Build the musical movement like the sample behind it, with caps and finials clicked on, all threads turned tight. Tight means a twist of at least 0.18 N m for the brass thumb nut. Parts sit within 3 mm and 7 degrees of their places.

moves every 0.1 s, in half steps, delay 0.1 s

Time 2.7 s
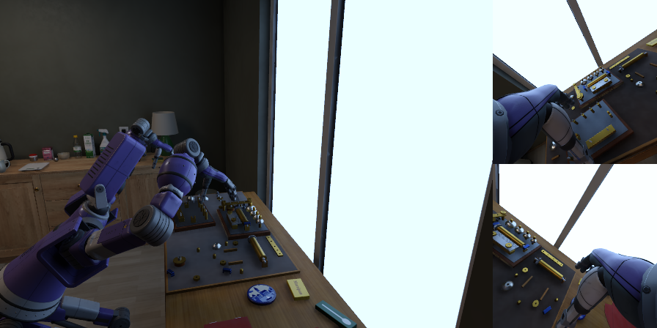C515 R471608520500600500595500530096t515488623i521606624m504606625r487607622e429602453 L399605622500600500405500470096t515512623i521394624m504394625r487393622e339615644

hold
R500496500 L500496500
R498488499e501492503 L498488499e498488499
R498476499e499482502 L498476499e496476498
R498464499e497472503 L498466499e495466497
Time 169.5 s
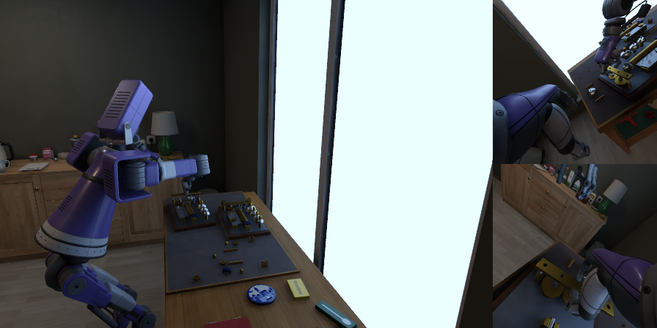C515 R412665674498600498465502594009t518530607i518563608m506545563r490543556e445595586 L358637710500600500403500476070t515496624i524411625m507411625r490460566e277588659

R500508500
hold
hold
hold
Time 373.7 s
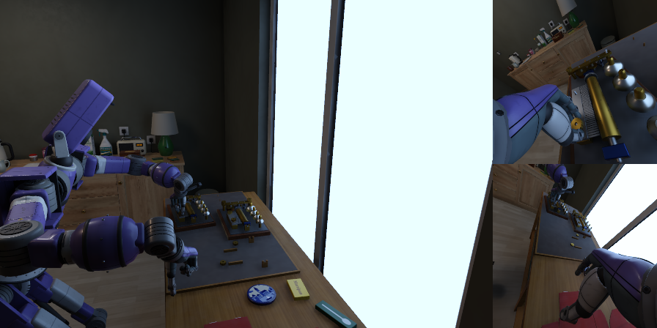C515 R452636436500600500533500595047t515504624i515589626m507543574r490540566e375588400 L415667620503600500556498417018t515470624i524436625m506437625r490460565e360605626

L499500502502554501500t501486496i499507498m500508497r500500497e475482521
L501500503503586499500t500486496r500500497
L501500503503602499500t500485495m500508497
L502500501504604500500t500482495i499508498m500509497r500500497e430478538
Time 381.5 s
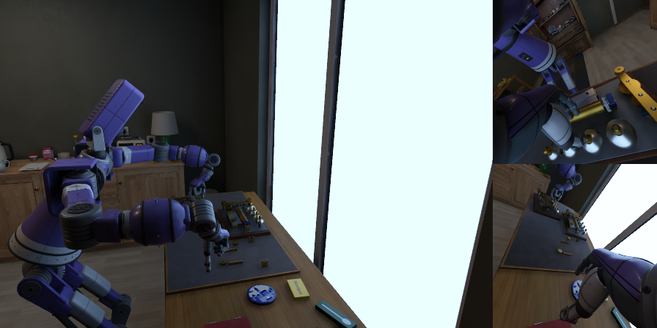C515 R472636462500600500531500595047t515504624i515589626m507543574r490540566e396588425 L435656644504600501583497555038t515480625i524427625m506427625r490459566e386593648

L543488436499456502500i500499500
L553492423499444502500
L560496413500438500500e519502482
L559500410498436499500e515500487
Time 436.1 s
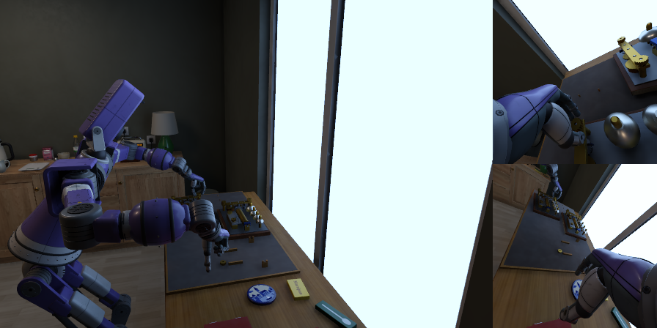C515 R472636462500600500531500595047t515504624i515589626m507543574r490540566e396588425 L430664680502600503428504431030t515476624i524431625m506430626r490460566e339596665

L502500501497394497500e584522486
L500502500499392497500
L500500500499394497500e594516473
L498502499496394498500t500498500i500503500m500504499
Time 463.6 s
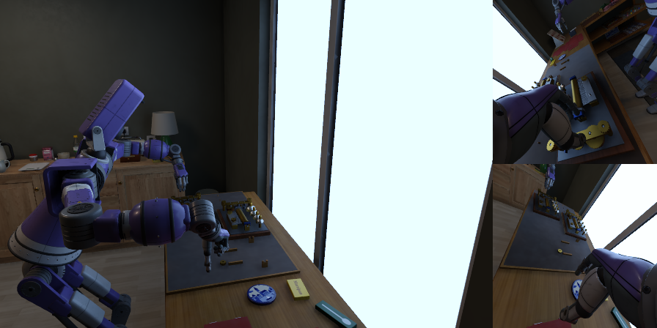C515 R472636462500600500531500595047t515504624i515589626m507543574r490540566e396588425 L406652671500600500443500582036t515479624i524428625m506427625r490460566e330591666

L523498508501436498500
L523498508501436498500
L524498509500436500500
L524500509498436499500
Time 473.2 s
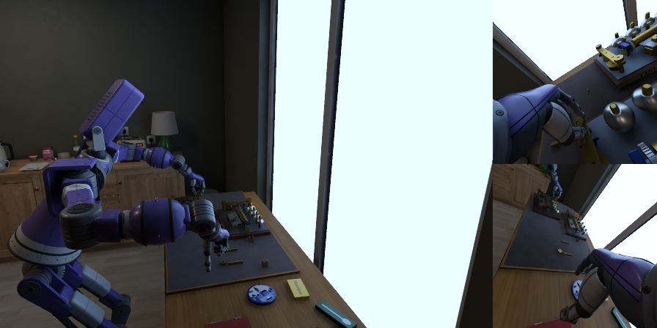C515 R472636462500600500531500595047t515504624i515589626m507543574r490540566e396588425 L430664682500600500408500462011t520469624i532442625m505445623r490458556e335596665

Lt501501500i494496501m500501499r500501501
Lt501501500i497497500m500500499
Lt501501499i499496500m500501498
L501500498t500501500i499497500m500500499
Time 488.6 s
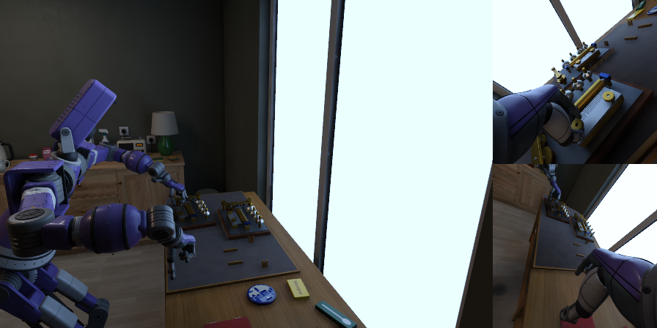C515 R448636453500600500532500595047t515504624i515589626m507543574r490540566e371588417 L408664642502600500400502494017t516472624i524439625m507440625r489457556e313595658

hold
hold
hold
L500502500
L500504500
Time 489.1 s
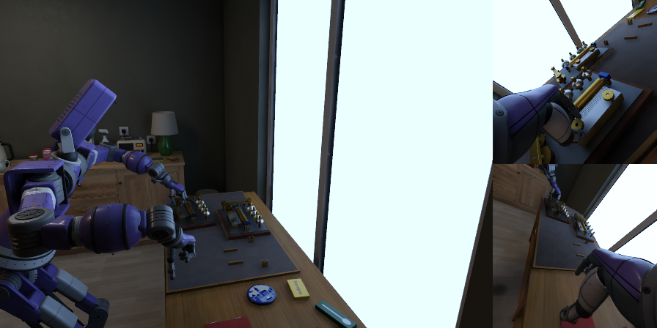C515 R448636453500600500532500595047t515504624i515589626m507543574r490540566e371588417 L408665642502600500400502494018t516472625i524439625m507440625r489457556e313596658

L500506500
L500506500
hold
L501502498
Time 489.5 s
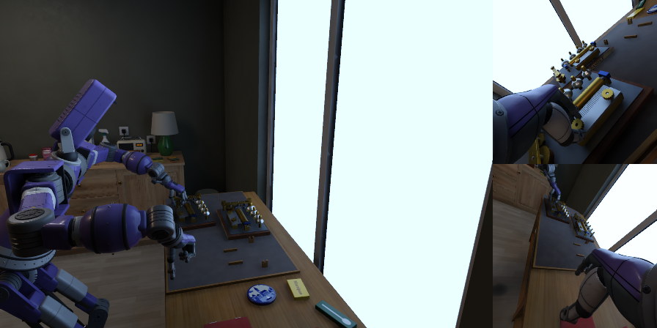C515 R448636453500600500532500595047t515504624i515589626m507543574r490540566e371588417 L408666642502600500400502494018t516472625i524439625m507440625r489457556e313596658

hold
hold
L501502498500528500500
L499502497502554501500
L499502497503564499500
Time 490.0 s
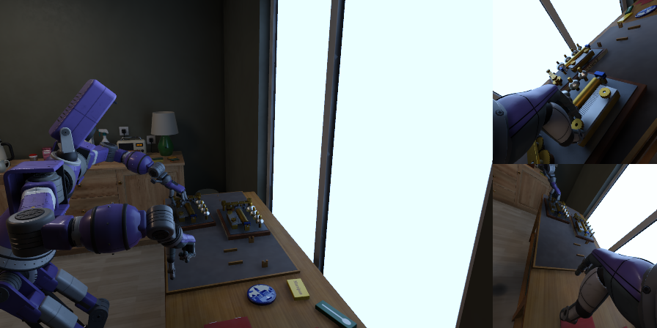C515 R448636453500600500532500595047t515504624i515589626m507543574r490540566e371588417 L408666642502600500400502508017t516472624i524439625m507440625r489457556e313596658

L501502498501564498500
L501502498500568500500
L501502498502572501500e539510496
L499502497503584499500
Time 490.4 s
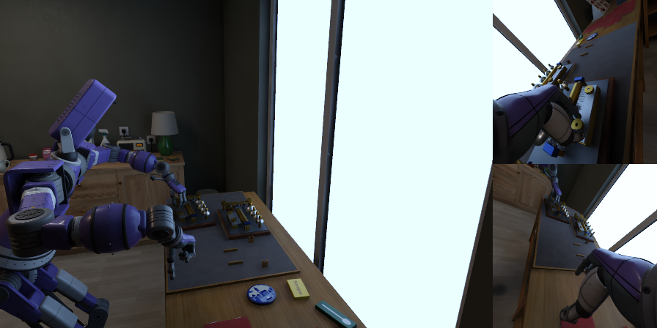C515 R448636453500600500532500595047t515504624i515589626m507543574r490540566e371588417 L408666642502600500416502554017t516472625i524439625m507440625r489457556e317597658

L499502497503596499500t499485496
L499504497502602501500
L499502497502606501500e597518470
L499502497502608501500
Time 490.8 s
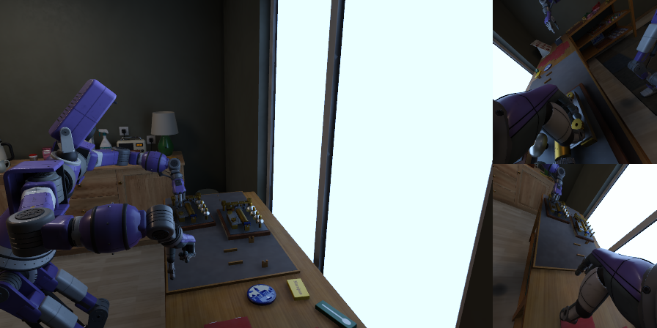C515 R448636453500600500532500595047t515504624i515589626m507543574r490540566e371588417 L408666641503600500472501596017t516472625i524439625m507441625r489457556e331601655

L498502499504608500500
L498502499504606500500
L498502499504604502500e578492455
L498502499505606503500
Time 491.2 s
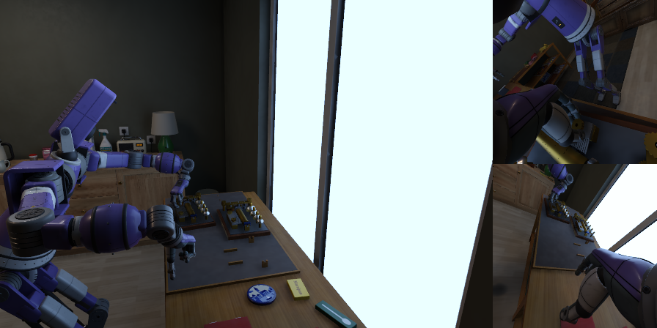C515 R448636453500600500532500595047t515504624i515589626m507543574r490540566e371588417 L407666641504600499549499587017t516473625i524439625m507441625r489457556e350603647

L497502501506606501500
L499502502504576500500
L500502500502532501500t497484496i500503500m499509496
hold
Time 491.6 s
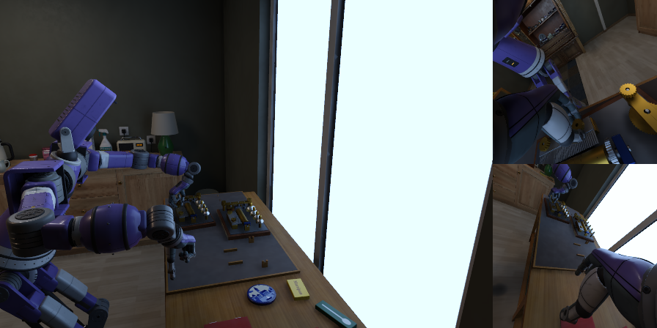C515 R448636453500600500532500595047t515504624i515589626m507543574r490540566e371588417 L407666641503600499591498542017t517473625i524439625m507442625r489457556e360602641

hold
L500502500502498501500t498486496m499508496
L500502500502496501500t499494498i500501499m500504498
L500502500503496499500t501500500i500499500m501500500
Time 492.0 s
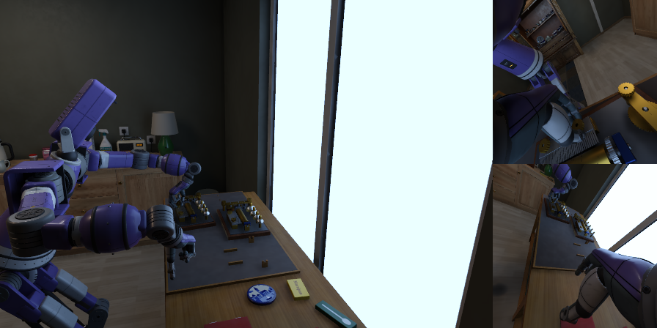C515 R448636453500600500532500595047t515504624i515589626m507543574r490540566e371588417 L407666641502600499591498541018t516473625i524440626m506442624r489457556e361602640

L500502500503494499500t500501500m500499500
L502500501500488500500t500501500i500498500m500498500
L502500501500476500500t500502500i500497500m500498500
L499502502500442500500t500504500i500496500m500496500e483500514
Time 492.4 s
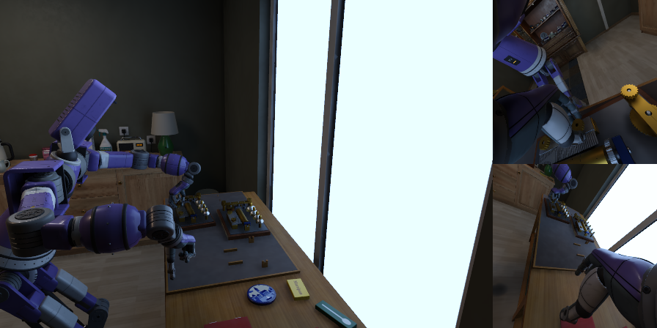C515 R448636453500600500532500595047t515504624i515589626m507543574r490540566e371588417 L407666641503600499588498548022t517475625i525438626m506439625r489457556e361602640

L499502502497410501500t499504500i499493500m500492500r500502504
L499500502496394500500t499500500r501503506
L499500502496390498500r501502508
L499498502498394499500t499497500i500499500e409494548
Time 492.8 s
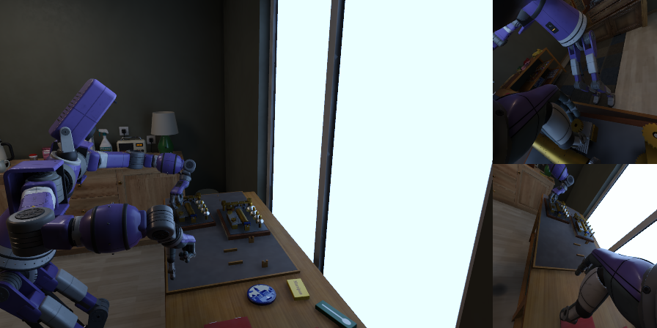C515 R448636453500600500532500595047t515504624i515589626m507543574r490540566e371587417 L407667641503600500540499592032t516478625i524431626m507432625r490460560e353603645

L499498502496392500500r500500504
L500498500496392500500
L500498500496392498500
L500498500496398498500r500500501
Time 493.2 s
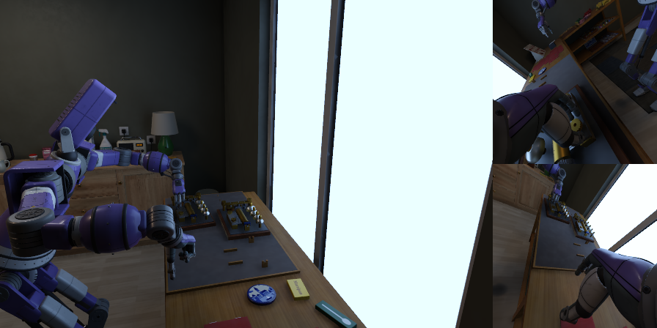C515 R448636453500600500532500595047t515504624i515589626m507543574r490540566e371588417 L407666641502600500461500592030t515476625i524430626m507431625r490460565e333602655

L499498502496404498500
L500500500498414499500e443474509
L501500498498428499500
L501498498497436497500
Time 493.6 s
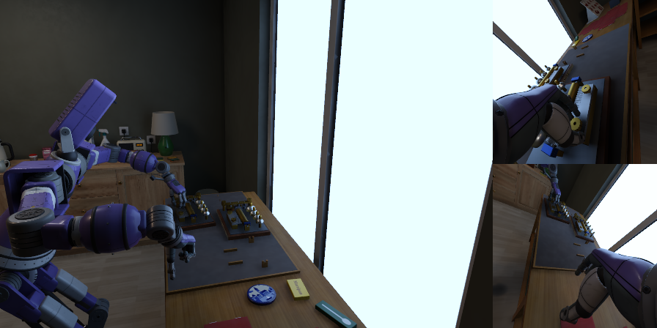C515 R448636453500600500532500595047t515504624i515589626m507543574r490540566e371588417 L407666642501600500411501546030t515476625i524430626m507431625r490460566e317597658

L498500499498438499500
L498500499497436501500
L501500498498434499500
L502500501498432499500
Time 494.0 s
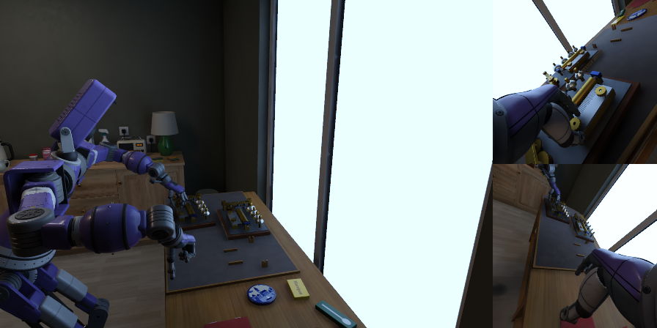C515 R448636453500600500532500595047t515504624i515589626m507543574r490540566e371588417 L407666641502600500400502501030t515476625i524430626m507431625r490460566e313595658

L504500502498420499500
L504498502498408499500
L502498501498400499500e559526492
L502500501497394501500
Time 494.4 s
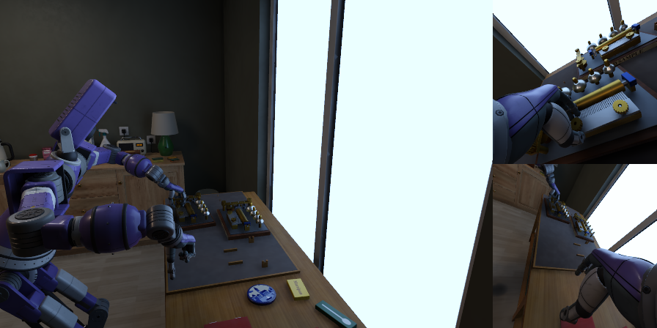C515 R448636453500600500532500595047t515504624i515589626m507543574r490540566e371588417 L407666641503600499418502442030t515476625i524430626m507431625r490460566e317599658

L502500501497392501500
L502500501497390501500e593534470
L500500500497394501500
L500500500498394504500t500497500i500502500m500501501
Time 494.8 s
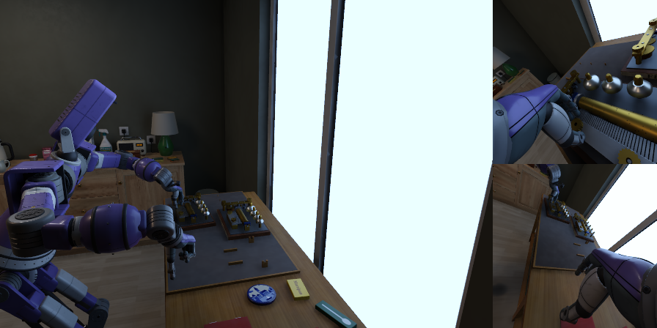C515 R448636453500600500532500595047t515504624i515589626m507543574r490540566e371588417 L408666642504600499486500401030t515476625i524430626m507431625r490460566e334606653

L498502499496392505500t500494500i500506500m500504501e578516459
L499502497497394503500t500494500e575486466
L501500498499430502500t500494500i500506500m500506500e551474480
L500498500499472502500t500498499i500501499m500501499
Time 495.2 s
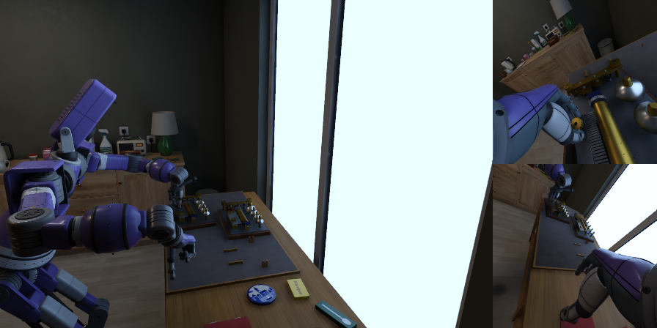C515 R448636453500600500532500595047t515504624i515589626m507543574r490540566e371588417 L408666642503600500558498419021t515471625i524435626m507435626r490460566e350608646

L500498500500498500500t501493498i499503499m500503499r500500499e504486500
L500500500500506500500t502487496i499505498m499505497r500500497e501486503
L500500500500512500500t502485495i499507498m499506497e497490505
L500500500500520500500t502485496i499508498m500507498r500500497
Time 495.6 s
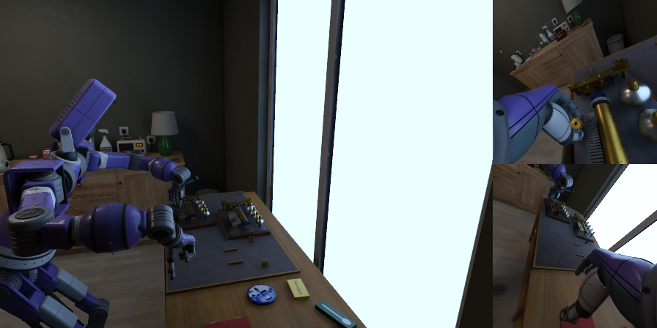C515 R448636453500600500532500595047t515504624i515589626m507543574r490540566e371587417 L408666642503600500560498420019t515470624i524436625m506436625r490460564e353605645

L499498502500548500500t502486496m500506498r500500497
L499498502503582499500
L500500500503600499500r500500497e438476535
L500500500503604499500
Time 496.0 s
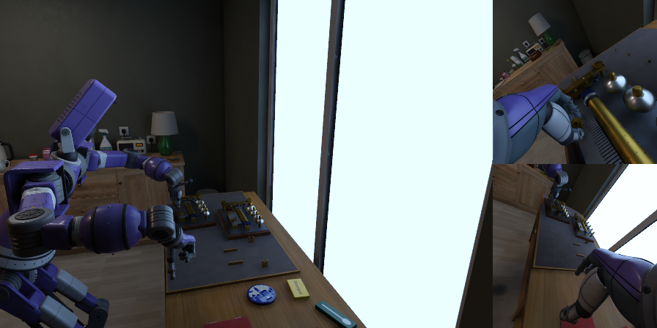C515 R448636453500600500532500595047t515504624i515589626m507543574r490540566e371588417 L407666642503600500519499402018t516470624i524437625m506437625r490460561e347603649

L500500500503606499500t500486496r500499497
L500500500503606499500
L502500501503606499500
L502498501503606499500r500499498
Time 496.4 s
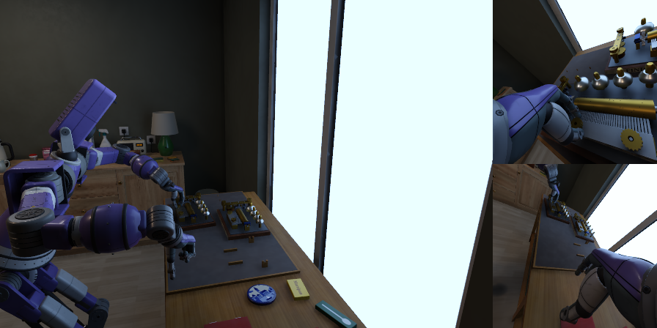C515 R448636453500600500532500595047t515504624i515589626m507543574r490540566e371588417 L407666642502600500444501417017t515469624i524437625m506437625r490459558e330598656

L500498500503602499500
L500500500501592498500
L500500500500584500500r500498499
L500500500501572498500
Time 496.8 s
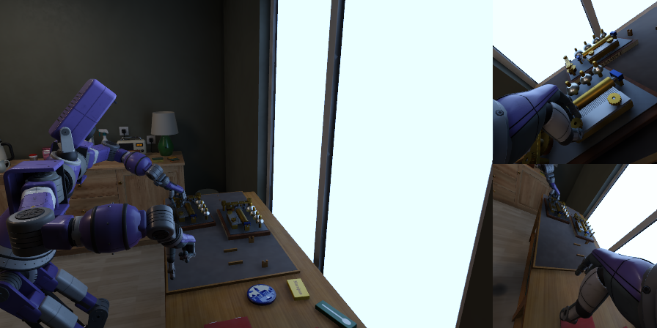C515 R448636453500600500532500595047t515504624i515589626m507543574r490540566e371588417 L407666642502600500403502477017t515469624i524437625m506437625r490458556e315594658

L502500501501562498500
L502500501503560499500
L502500501503562499500
L503500499500562500500
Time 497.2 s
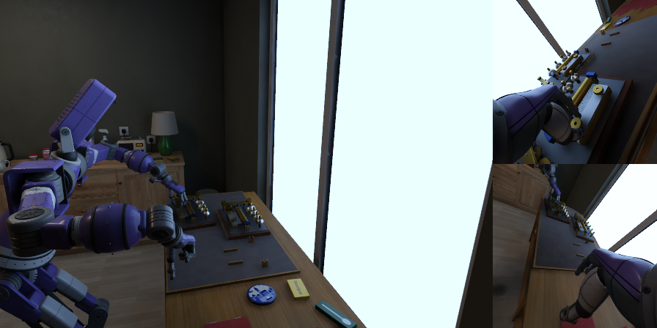C515 R448636453500600500532500595047t515504624i515589626m507543574r490540566e371588417 L407666642502600500403502524017t515469624i524437625m506437625r490456555e314593658

L501500498500562500500e531498499
L501500498503572499500
L501500498503588499500
L501500498502600501500
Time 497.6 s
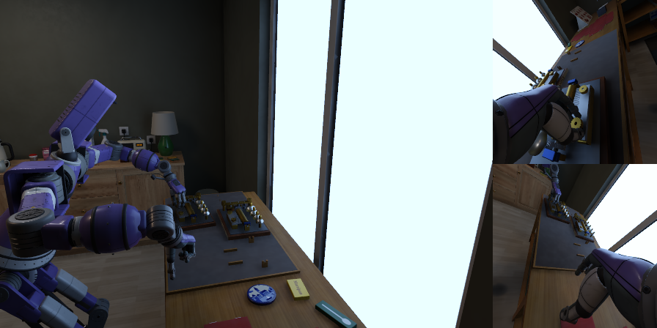C515 R448636453500600500532500595047t515504624i515589626m507543574r490540566e371588417 L407666642503600500427502568017t516469624i524437625m506437625r490456555e320594658

L501500498502606501500
L501500498502608501500e603512468
L501500498504608502500
L501500498504606500500
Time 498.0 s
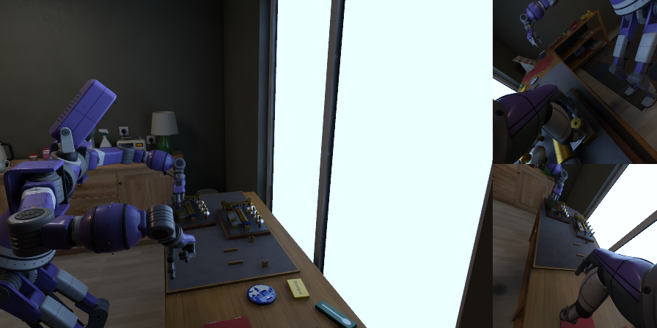C515 R448636453501600500532500595047t515504624i515589626m507543574r490540566e371588417 L408666642503600499497501600017t516469624i524437625m506437625r490456555e338598654

L499500497504606502500
L499500497505606503500e577496452
L499500497505608503500t499486496
L499498497505590503500
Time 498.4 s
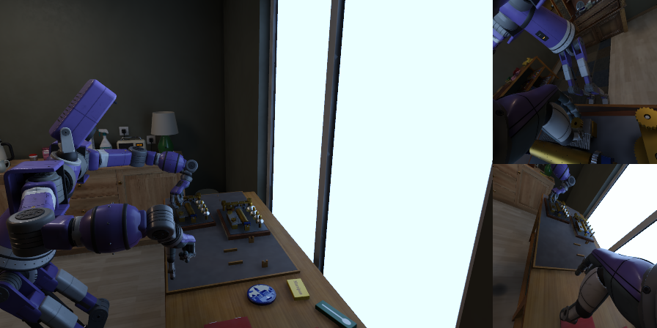C515 R448636453500600500532500595047t515504624i515589626m507543574r490540566e371588417 L408666642504600499569498573017t516469624i524437625m506437625r490456555e357599644

L499498497504544502500
L498500499
hold
L498500499501502503500
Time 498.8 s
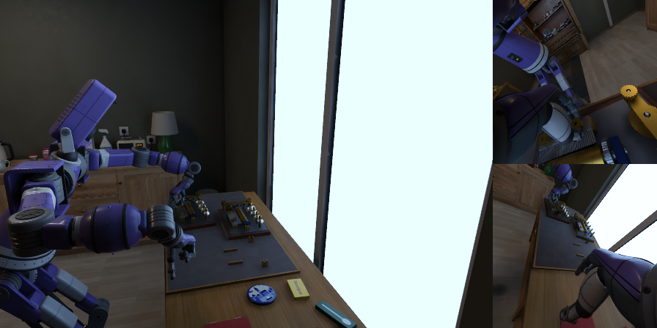C515 R448636454500600500532500595047t515504624i515589626m507543574r490540566e371588417 L408666642503600499587497550017t516470624i524437625m506437625r490456555e362598640

hold
Lt498486496m500504499
Lt499492498i499504499m500502499
L499500497500498500500t500499500i500501500m500501500
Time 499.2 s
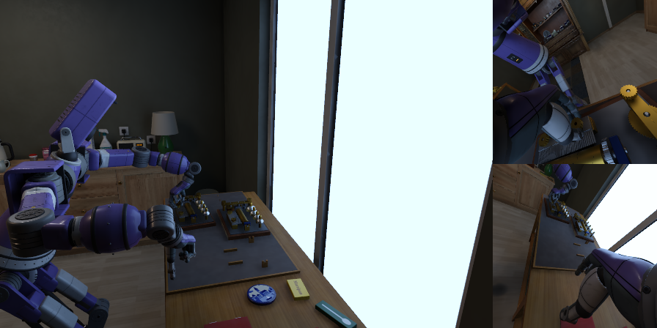C515 R448636453500600500532500595047t515504624i515589626m507543574r490540566e371588417 L408666642502600499587498549018t515470624i524437625m506437625r490456555e362598640

Lt501501500i500499500m500499500
L500500500500496500500t501501500i500498500m500498500
L500500500500492500500t500501500i500497500m500497500
L500500500500486500500t500502500i500497500m500497500
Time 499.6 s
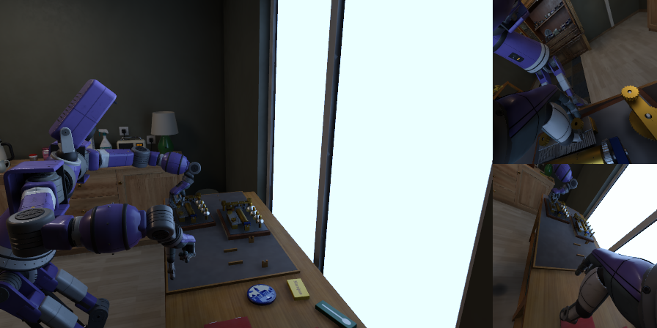C515 R448636453500600500532500595047t515504624i515589626m507543574r490540566e371588417 L408666642503600499586498551022t516472625i524435625m506435625r490456555e362598640

L500500500500464500500t500504499i500496500m500496500r500502503
L500500500498430499500r500503506e469500523
L499500502498406499500t499502500r500502507
L499498502496394500500r500502506
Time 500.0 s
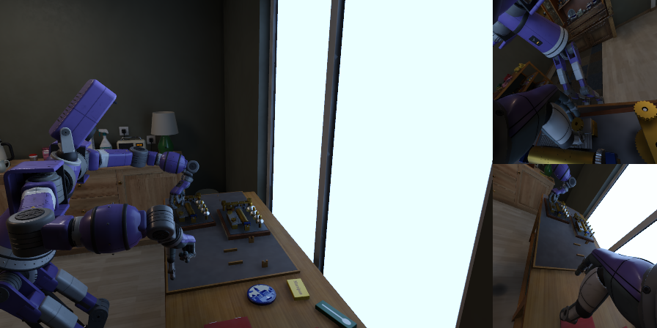C515 R448636453500600500532500595047t515504624i515589626m507543574r490540566e371588417 L408666642503600500561498580029t516476624i524431625m506431625r490459559e359599643

L497500501496394500500r500501505e414496548
L499500502496396498500
L500498500496392498500
L498498499496394500500
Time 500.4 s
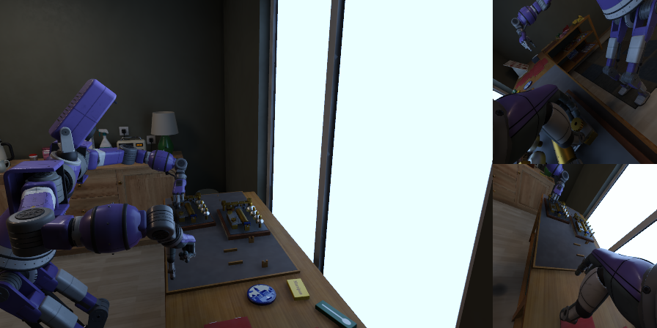C515 R448636453500600500532500595047t515504624i515589626m507543574r490540566e371588417 L408667642502600500485500599030t515476625i524431626m506431625r490460565e341598653

L498500499496400500500e410478522
L500500500496406498500
L500500500498412499500
L498498499498426499500
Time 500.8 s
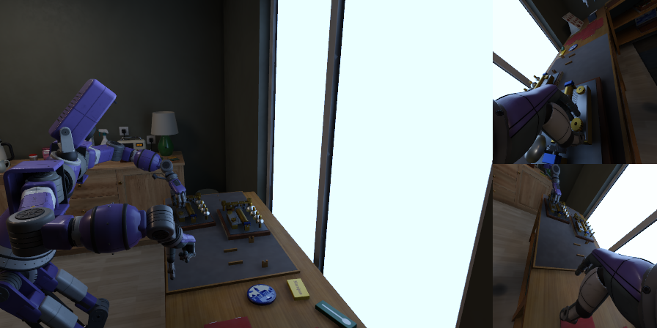C515 R448636453500600500532500595047t515504624i515589626m507543574r490540566e371588417 L407667642502600500422501563030t515476625i524431626m506431625r490460566e322594658

L499498497498436499500
L501500498498440499500
L501500498498440499500
L500500500498438499500
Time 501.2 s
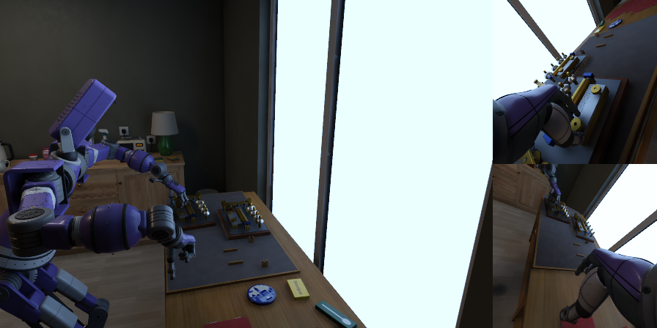C515 R448636453500600500532500595047t515504624i515589626m507543574r490540566e371588417 L407666642502600500402502519030t515476625i524431626m506431625r490460566e315592658

L500500500498438499500
L502500501498436499500
L502498501498422499500
L502500501498406499500
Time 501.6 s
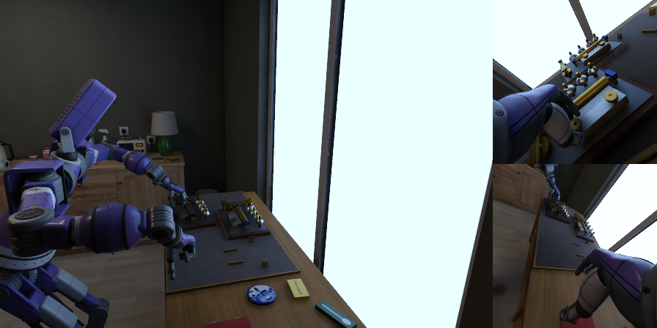C515 R448636453500600500532500595047t515504624i515589626m507543574r490540566e371588417 L407666642502600500404502471030t515476625i524431626m506431625r490460566e315593658

L502500501498396499500e568516492
L502500501497394501500
L502500501497396501500
L500500500497392501500e592518472
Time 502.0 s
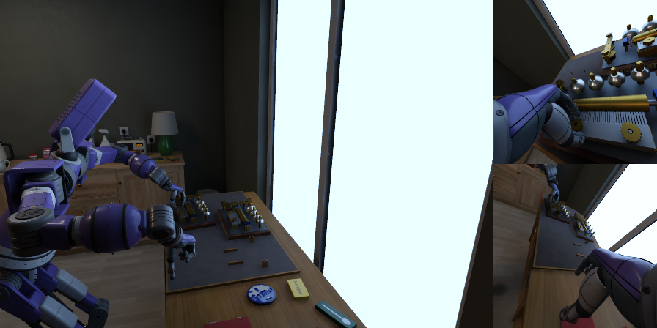C515 R448636453500600500532500595047t515504624i515589626m507543574r490540566e371588417 L408666642503600499451501413030t515476625i524431626m506431625r490460566e327597657

L500500500497394503500
L500500500497394503500t500496500i500503500m500502500
L498502499497394503500t500494500i500506500m500505500e570522462
L499502497497398503500t500494500
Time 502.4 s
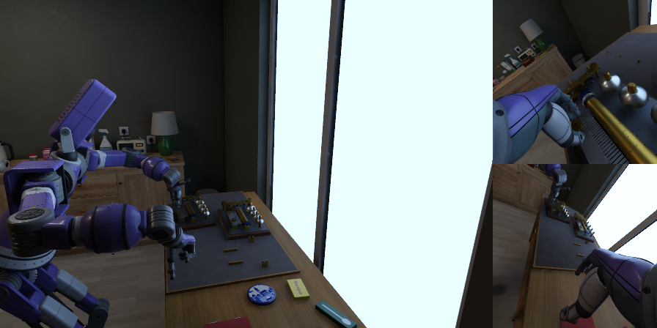C515 R448636453500600500532500595047t515504624i515589626m507543574r490540566e371588417 L408666642504600499528498404027t515474625i524432626m506432625r490460566e345602650

L501500498499436502500t500494500i500506500m500505500
Lt501498499i499501500m501500500
L500500500500500500500t501493498i499504499m500503499r500499499
L500500500500506500500t502488496i499506498m500505498r500500497
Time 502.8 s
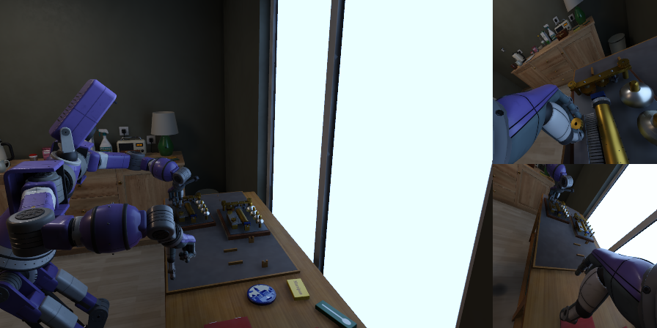C515 R448636453500600500532500595047t515504624i515589626m507543574r490540566e371588417 L408666642503600500562498422020t514471625i524436626m506435625r490460566e353605645

L500500500500512500500t502485495i499507497m499506497
L500500500500522500500t502486496r500500497
L499500502502552501500t502486496i498508497m500507497r500500497
L499500502503586499500t501491498i499506499m500504499e453478531
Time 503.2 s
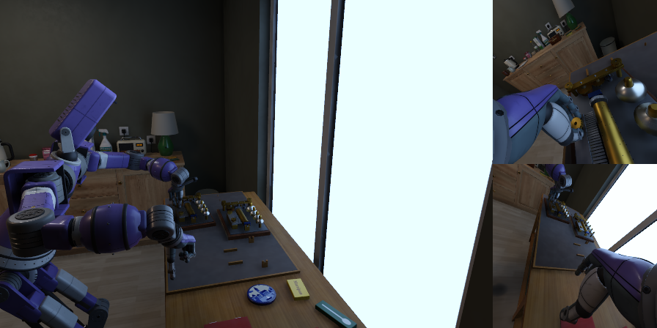C515 R448636453500600500532500595047t515504624i515589626m507543574r490540566e371588417 L408666642503600499550498414018t515469624i524437625m506436624r490460562e352604646

L499500502503602499500t501490497r500500497
L500498500503604499500t500488497i499506499m500504499
L500500500503604499500t500486496i499507498m500505498r500499497
L500500500503606499500t500485496e411472530
